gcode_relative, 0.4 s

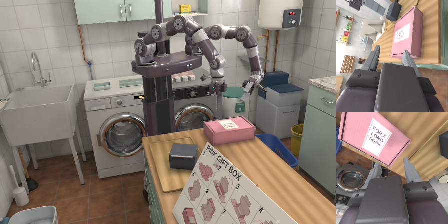R 533 -43 205, 1 0 -100, 40 -92 0, 60. L 499 204 186, 33 -89 -30, -40 16 -90, 60. Base. Camera 1511 -970 746, -78 49 -39, 55 83 -6

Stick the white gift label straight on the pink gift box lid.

M2
